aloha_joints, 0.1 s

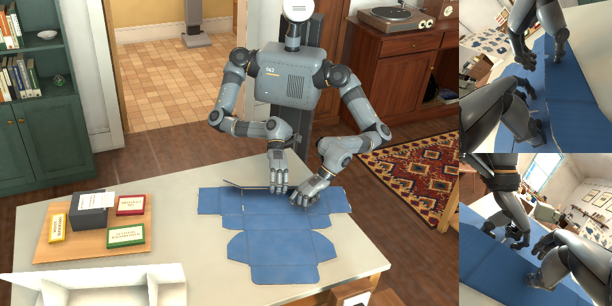R joints 47 12 -53 96 6 -75 52, 595 122 850, 24 8 -97, 91 33 26, 40, tips 15 19 123, 26 75 124, 6 75 125, -15 75 121. L joints 27 47 -21 104 61 -70 -9, 607 219 802, 2 1 -100, -74 67 -1, 26, tips 17 -17 108, 27 -75 109, 6 -44 75, -13 -40 67. Torso joints 530. Base. Camera 1755 355 1829, -76 -28 -58, -36 93 1
[0.471, 0.828, -0.364, 1.816, 1.066, -1.228, -0.149, 0.27, 0.017, -0.017, 0.108, 0.027, -0.075, 0.109, 0.006, -0.044, 0.075, -0.013, -0.040, 0.067, 0.814, 0.212, -0.932, 1.673, 0.111, -1.300, 0.915, 0.41, 0.015, 0.019, 0.123, 0.026, 0.075, 0.124, 0.006, 0.075, 0.125, -0.015, 0.075, 0.121, 0.530, 0.000, 0.000, 0.000]

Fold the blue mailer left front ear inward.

[0.476, 0.821, -0.377, 1.792, 1.069, -1.225, -0.162, 0.30, 0.017, -0.015, 0.108, 0.027, -0.076, 0.111, 0.006, -0.044, 0.075, -0.013, -0.040, 0.067, 0.793, 0.213, -0.958, 1.626, 0.059, -1.231, 0.947, 0.20, 0.023, 0.040, 0.120, 0.026, 0.075, 0.124, 0.006, 0.075, 0.125, -0.015, 0.075, 0.120, 0.528, 0.000, 0.000, 0.000]
